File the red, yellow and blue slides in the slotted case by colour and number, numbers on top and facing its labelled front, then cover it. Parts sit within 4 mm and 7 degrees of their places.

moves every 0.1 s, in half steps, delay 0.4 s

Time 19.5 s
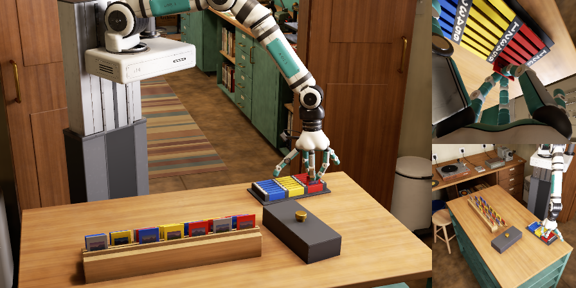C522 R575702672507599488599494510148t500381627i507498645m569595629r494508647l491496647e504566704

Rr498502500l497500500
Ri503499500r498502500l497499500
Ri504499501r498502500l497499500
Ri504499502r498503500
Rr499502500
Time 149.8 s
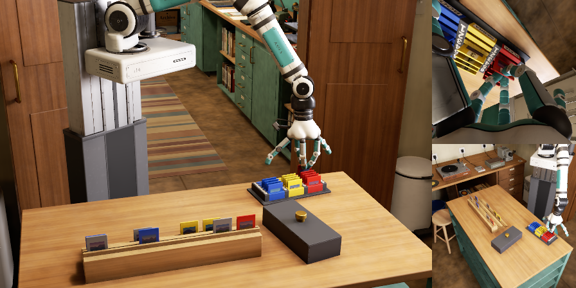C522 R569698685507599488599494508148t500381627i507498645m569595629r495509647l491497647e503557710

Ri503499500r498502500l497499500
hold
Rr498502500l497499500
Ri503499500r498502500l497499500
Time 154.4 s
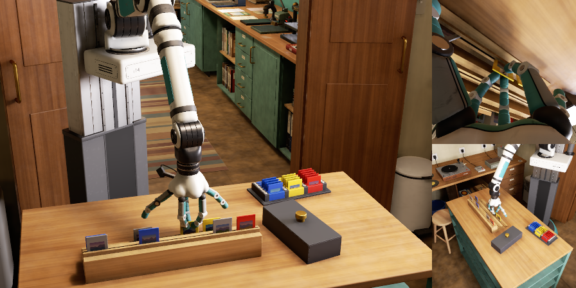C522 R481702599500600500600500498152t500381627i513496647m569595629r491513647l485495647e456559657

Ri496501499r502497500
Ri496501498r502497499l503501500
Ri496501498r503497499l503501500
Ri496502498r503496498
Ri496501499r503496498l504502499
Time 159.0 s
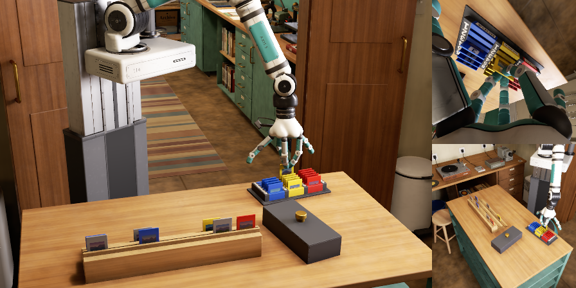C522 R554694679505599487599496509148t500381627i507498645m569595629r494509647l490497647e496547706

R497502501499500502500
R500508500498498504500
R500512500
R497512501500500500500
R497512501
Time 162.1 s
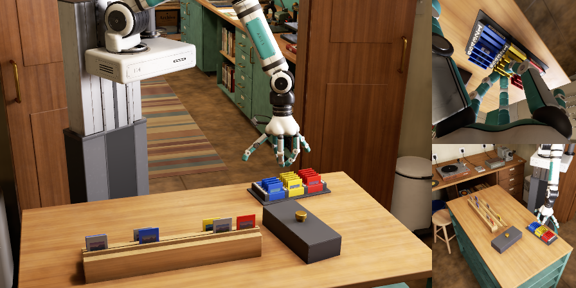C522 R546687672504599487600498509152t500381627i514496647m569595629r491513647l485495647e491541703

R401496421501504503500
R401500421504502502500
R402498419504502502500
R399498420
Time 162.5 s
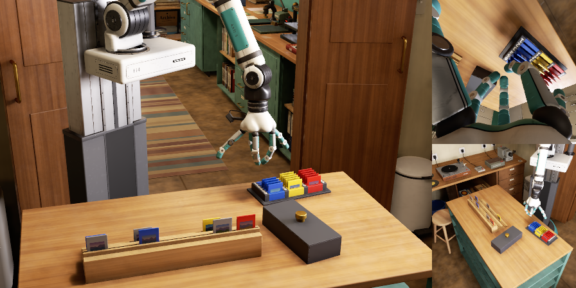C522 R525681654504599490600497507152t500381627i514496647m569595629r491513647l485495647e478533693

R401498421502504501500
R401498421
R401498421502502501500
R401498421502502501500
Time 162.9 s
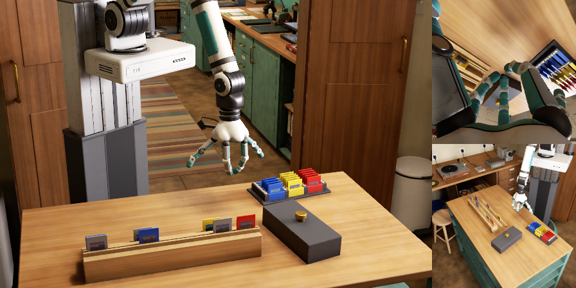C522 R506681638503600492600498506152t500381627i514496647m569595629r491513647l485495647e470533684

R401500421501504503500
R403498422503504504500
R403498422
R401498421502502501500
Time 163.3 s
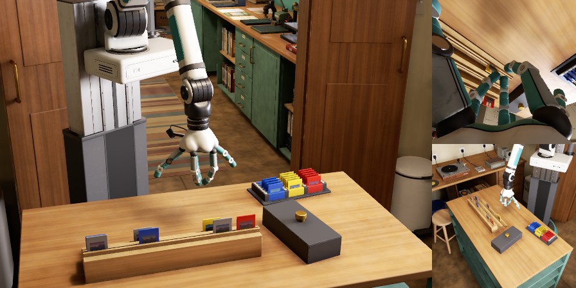C522 R485681620503600494600497504152t500381627i514496647m569595629r491513647l485495647e458534674

R403498422502504501500
R403498422502504501500
R403500422501502503500
R403500422501502503500
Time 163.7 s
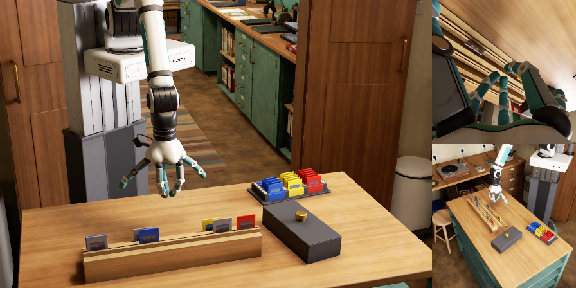C522 R463681602502600496600499502152t500381627i514496647m569595629r491513647l485495647e446538665

R406502425502504501500
R415516432502504501500
R430534444
R458548468
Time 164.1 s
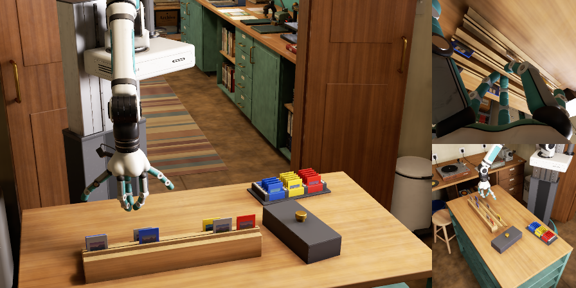C522 R442682583501600499600499500152t500381627i514496647m569595629r491513647l485495647e434546657

R483552489499500502500
R496540498
R501522503
hold
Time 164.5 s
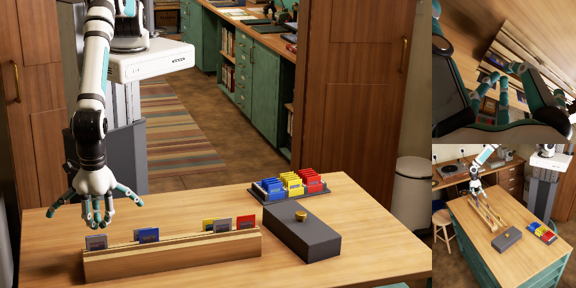C522 R425687569501600500600499498152t500381627i514496647m569595629r491513647l485495647e425560650

hold
hold
hold
R501498503
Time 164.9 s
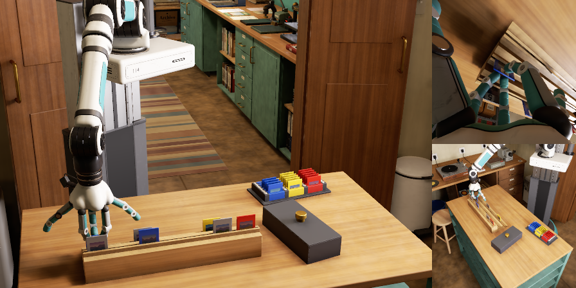C522 R424695568500600500600500498152t500381627i514496647m569595629r491513647l485495647e424568648

R503498504
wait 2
R500498504
hold
Ri497501500r502498500l503501500
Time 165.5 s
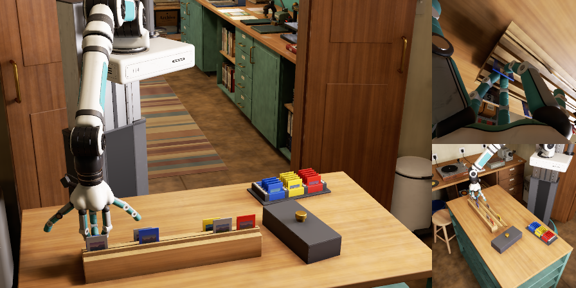C522 R424695568500600500600500497152t500381627i514496647m569595629r491513647l485495647e424568648

Ri497501499
Ri496501499r502498500
Ri495501498r502497499l503501499
Ri496501498r502497499l504501499
Ri496502498r502496499
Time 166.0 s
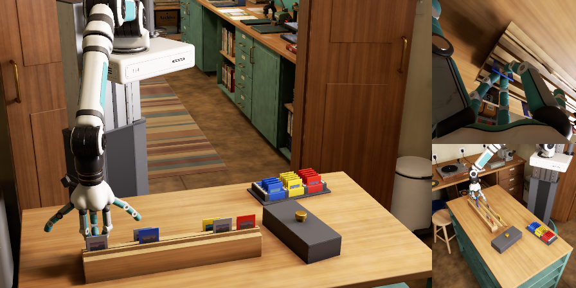C522 R424695568500600500600500497152t500381627i513496647m569595629r491512647l485495647e424568648

Ri496502498r502496499l504501499
Rr503496498l504502498
Rr503495497l505502498
Ri496502498r503494497
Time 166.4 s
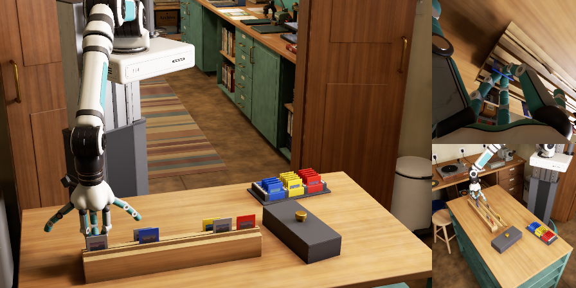C522 R424695568500600500600500497149t500381627i508497645m569595629r493510647l488496647e424568648

Rl505502498
Ri495502497r501493496l505503497
Ri494502497
Ri494502496r502493496l505503497
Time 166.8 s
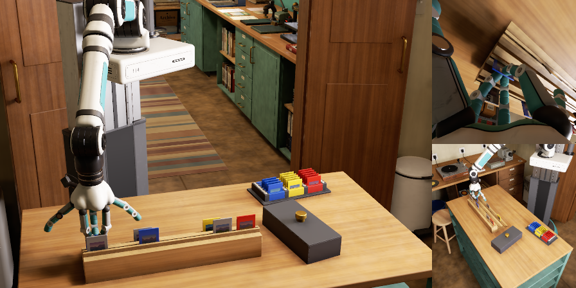C522 R424695568500600500600500497148t500381627i508497645m569595629r495509647l491496647e424568648

R501492503r502495497
R501484503
R504468506
R512454513r503496498
R535452533498500499500
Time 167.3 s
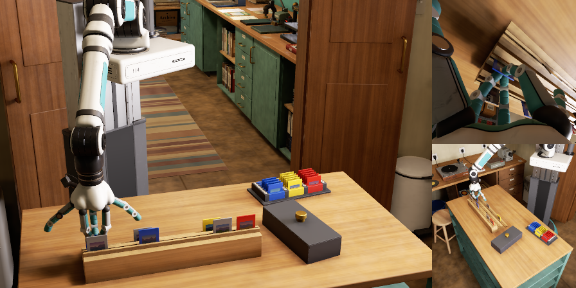C522 R424695568500600500600500497148t500381627i508497645m569595629r495508646l491496647e424568648

R561462556498498499500
R583476576498496499500i495502497r502494497
R592490585498496499500r502493496
R593496586498498499500r501493496
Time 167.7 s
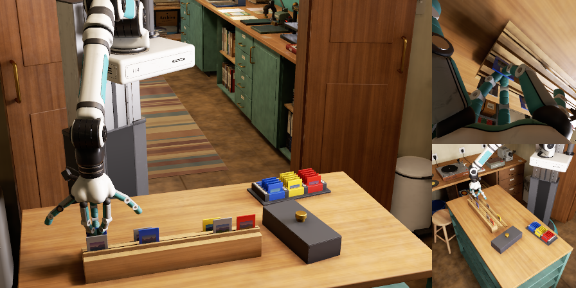C522 R425689570500600500600500497148t500381627i508497645m569595629r495508646l491496647e424562649

R593498586496498498500
R593498586
R592496587499496497500
R593496586497496496500
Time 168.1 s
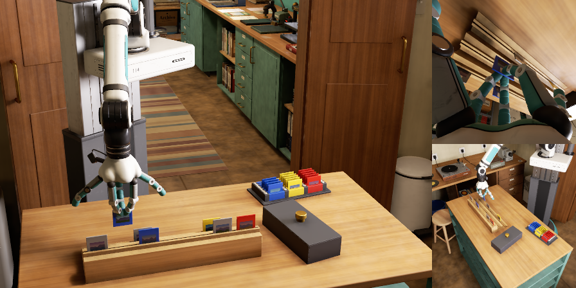C522 R442684585501600498600499500148t500381627i508498645m569595629r495508647l491496647e433548656

R593498586496498498500
R593500586498498499500i495502498
R593498586499496497500
R593498586499496497500
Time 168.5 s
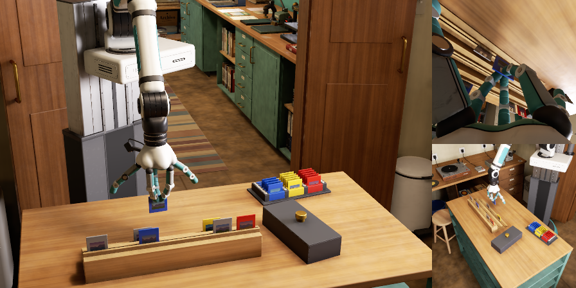C522 R463684603501600496600499501148t500381627i508498645m569595629r495508646l491496647e444539664

R593498586496498498500i494502496
R593500586496498498500
R592498585499496497500
R592498583497496496500r502493497
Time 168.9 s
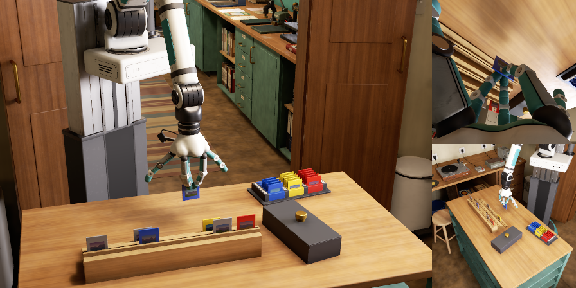C522 R486684625503600493600498504148t500381627i508498646m569595629r495508646l491496647e460533676

R592498585
R592498585498496499500
R591500582498496499500
R585512579497498496500
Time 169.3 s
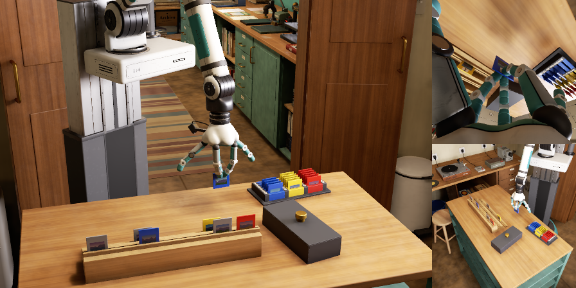C522 R507684644504599490600497506148t500381627i507498645m569595629r494508646l491496647e472532687

R576524572499498497500
R552534549499498497500
R524540523
R507530508
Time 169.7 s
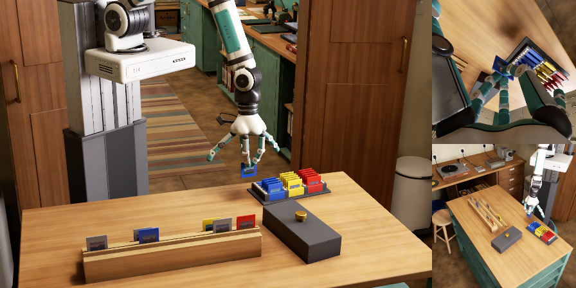C522 R528684663504599488600497508148t500381627i507497645m569595629r495508647l491496647e483535698

R500516500
R497506501
hold
hold
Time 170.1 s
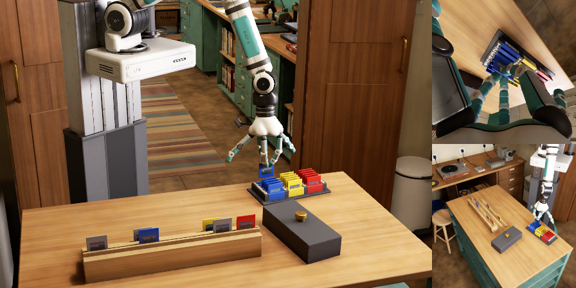C522 R538692672505599487600496509148t500381627i507497645m569595629r495508647l491496647e490540702

hold
R496498498
hold
R495498497
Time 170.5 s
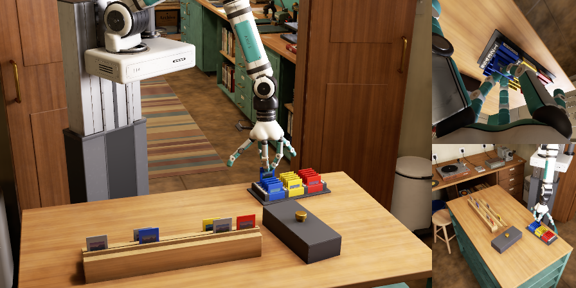C522 R539694672506599487599495509148t500381627i507497645m569595629r495508647l491496647e491542701

R493498496
hold
hold
hold
R500504500500498500500
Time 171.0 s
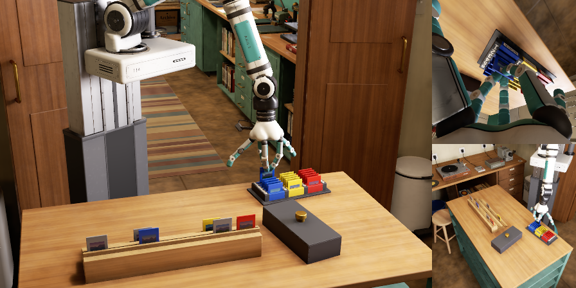C522 R538694672506599487599495509148t500381627i507497645m569595629r495508647l491496647e491542701

R500510500
R500512500
R498512499
R497512501
R497512501
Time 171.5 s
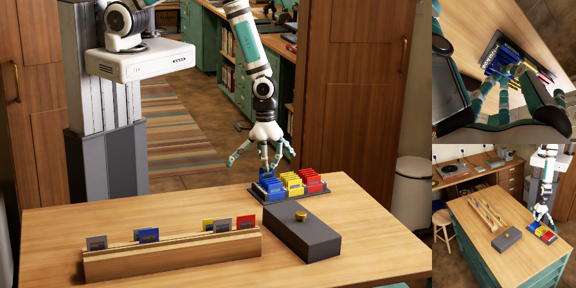C522 R538695672506599487599496510148t500381627i507497645m569595629r495508647l491496647e491543701

hold
hold
hold
hold
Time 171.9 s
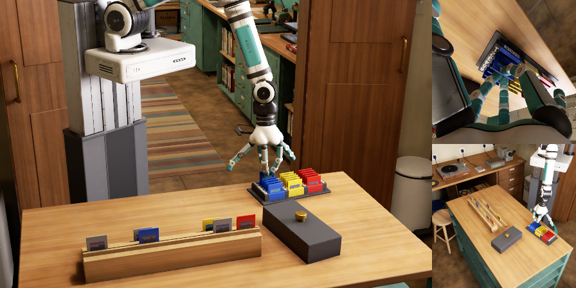C522 R538698672506599487599496510148t500381627i507497645m569595629r495508647l491496647e493546700

hold
R497498501
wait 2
Ri503499500r497501500l497500500
Rr498502500
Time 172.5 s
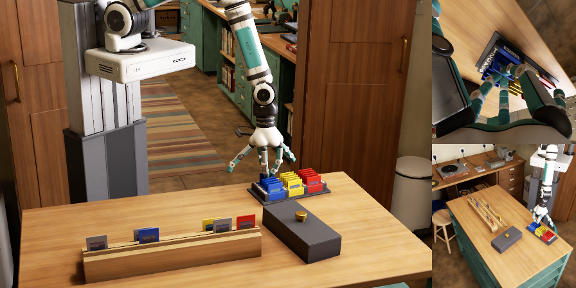C522 R538699672506599487599496510148t500381627i507497645m569595629r495508647l491496647e493546700

Rr498502500l497500500
Ri503499500r498503500l497500500
Ri503499501l497500500
Ri503499501r498503500l497500500
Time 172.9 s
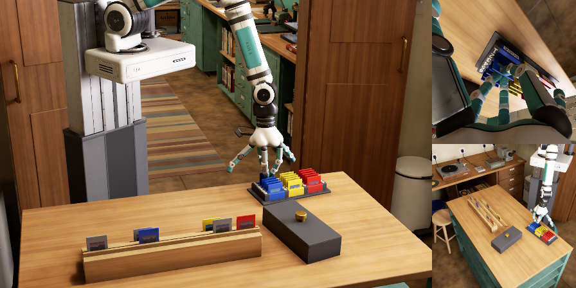C522 R538699672506599487599496510148t500381627i508497645m569595629r494508647l490496647e493546700

hold
Ri501500501
hold
hold
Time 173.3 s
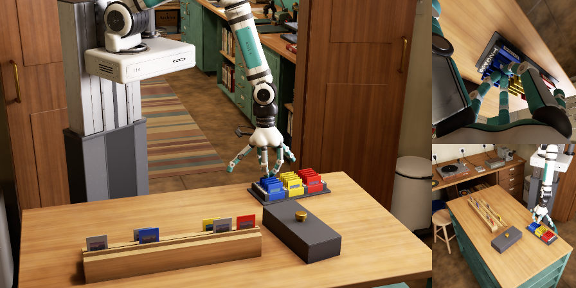C522 R538699672506599487599496510150t500381627i511496645m569595629r492511647l486495647e493546700

R497492501
R497482496
R494462481
R489444461502502501500
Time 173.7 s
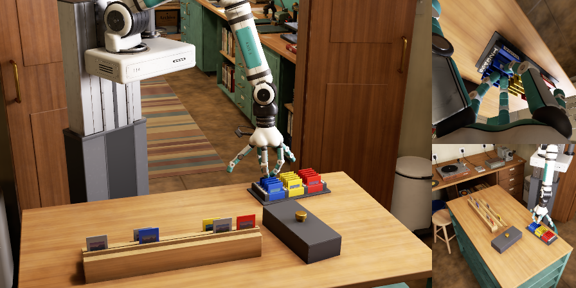C522 R538699672506599487599496510152t500381627i513496646m569595629r490513647l484495647e493546700

R481434427504504502500
R473434399506504501500
R471446384506504501500
R471462380504504502500
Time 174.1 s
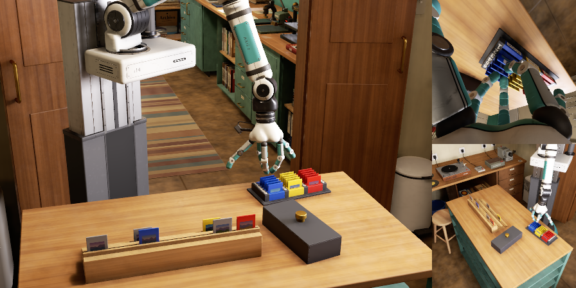C522 R537691667505599488599496509152t500381627i513496647m569595629r490513647l484495647e489541699

R471480380504506502500
R469494381505506503500
R469498381505504503500
R469498381504504502500
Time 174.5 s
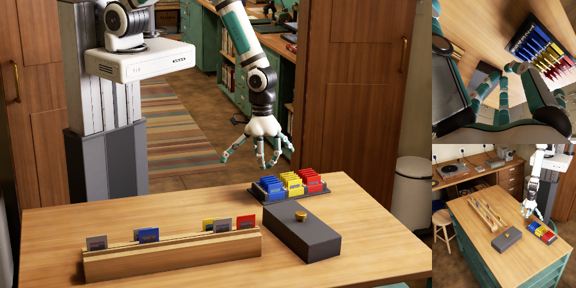C522 R533680646504600491600496507152t500381627i513496647m569595629r490513647l484495647e481537691

R469498381504506502500
R470500382504506502500
R472500383502504501500
R471502389502504501500
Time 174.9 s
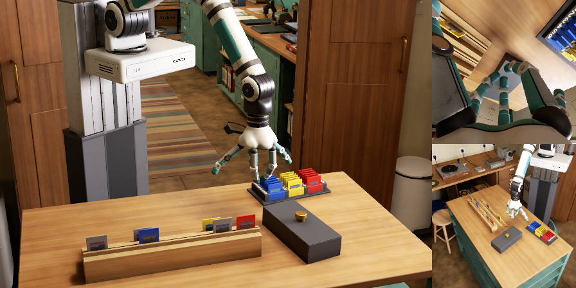C522 R526679616502600496600498502152t500381627i513496647m569595629r490513647l484495647e475547675

R475512416502504501500
R485524445502502501500
R493530474
R497534492
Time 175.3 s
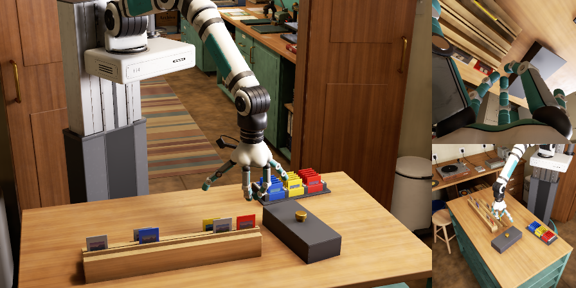C522 R521679593501600499600499499152t500381627i513496647m569595629r490513647l484495647e472559666

R500524500
R501512503
R499502502
R498500504
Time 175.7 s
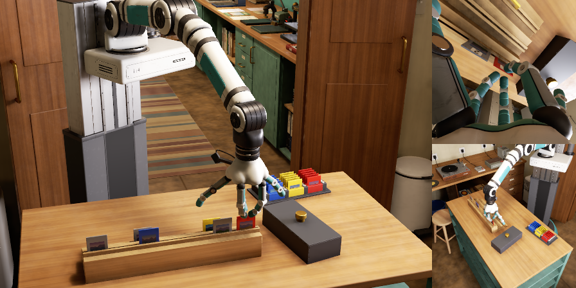C522 R518686582500600501600500498152t500381627i513496646m569595629r490513647l484495647e470577659

hold
hold
hold
hold
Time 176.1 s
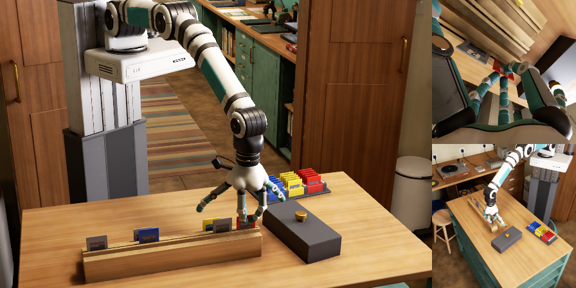C522 R518688582500600500600500498152t500381627i513496646m569595629r490513647l484495647e470578659

hold
R499498502
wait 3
Ri497501500r502498500l503501500
hold
Ri496501499r502498500
Ri495502498r502498500l503501500
Ri495502498r502497500l503501499
Ri495502498r502497499l504501499
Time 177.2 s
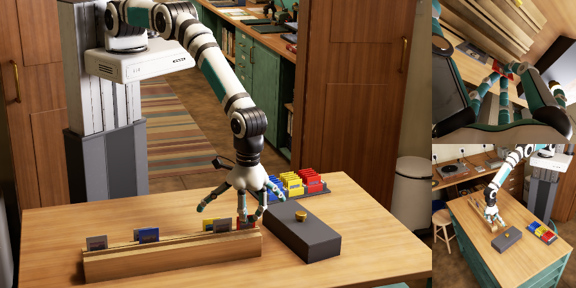C522 R519688583500600500600500498151t500381627i512496647m569595629r491512647l486496647e470578659

Ri495501497r502496498l505501498
Ri494502496r503495498
Rl505502498
Ri494502496l505502497
